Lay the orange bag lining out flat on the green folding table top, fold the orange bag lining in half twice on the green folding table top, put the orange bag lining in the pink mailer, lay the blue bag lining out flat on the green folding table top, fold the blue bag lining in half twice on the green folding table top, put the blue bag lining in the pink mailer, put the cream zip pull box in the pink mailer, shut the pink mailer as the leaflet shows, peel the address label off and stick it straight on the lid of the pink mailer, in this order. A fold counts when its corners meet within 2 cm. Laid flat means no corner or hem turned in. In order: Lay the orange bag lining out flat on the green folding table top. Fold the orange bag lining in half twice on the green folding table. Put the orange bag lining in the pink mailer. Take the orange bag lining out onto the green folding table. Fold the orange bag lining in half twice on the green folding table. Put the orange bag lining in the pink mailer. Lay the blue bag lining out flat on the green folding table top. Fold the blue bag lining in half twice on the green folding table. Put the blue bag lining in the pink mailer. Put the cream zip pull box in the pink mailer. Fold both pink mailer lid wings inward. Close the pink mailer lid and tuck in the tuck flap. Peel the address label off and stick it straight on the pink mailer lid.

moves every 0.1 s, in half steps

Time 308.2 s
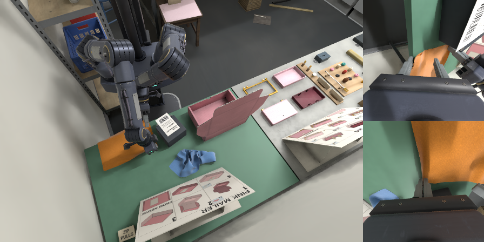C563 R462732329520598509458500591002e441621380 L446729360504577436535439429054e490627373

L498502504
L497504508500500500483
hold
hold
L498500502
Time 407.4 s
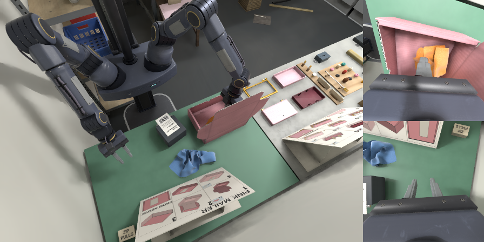C563 R435702304533587462424500435034e389590368 L555718376489599487552495415000e515603411

L502444512488548484500
L498450514489560480500
L492470513489564476500
L488486512490564474500
L488494512492562474500
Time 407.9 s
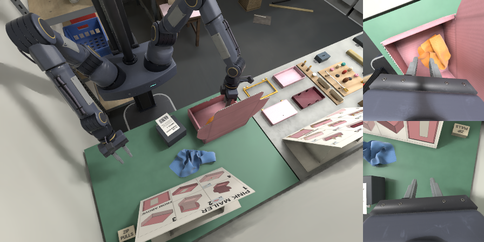C563 R435702304533587462424500435034e389590368 L553709379501598481499481402036e513594424

L486494512492564474500
L486494512492564474500
L486496512492564474500
L484494510492564474500
L484494510492562474500
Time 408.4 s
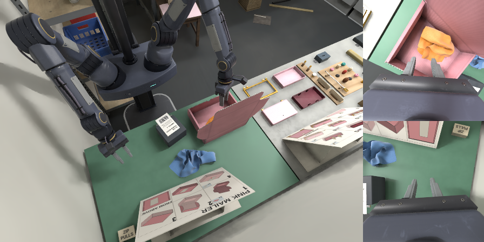C563 R435702304533587462424500435034e389590368 L550708381509595470441481421040e514590435

L486494510491558476500
L486496510493550481500
L491496507496530489500
L496496501499510496500
hold
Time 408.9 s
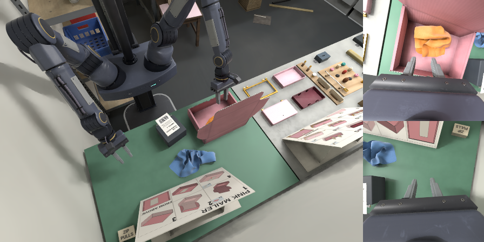C563 R435702304533587462424500435034e389590368 L548707382511592464419487443040e516589443

hold
L500500502499478510504
L498500500495456519500
L497500495494436525500
L499498496496428530500
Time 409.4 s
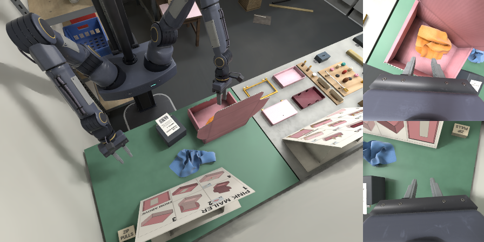C563 R435702305533587462424500435034e389590368 L548708382510593464445475420044e515589441

L497498495495422532500
L499498496493422531500
L499500496493422531500
L499502496495422532500
L498502498495422532500
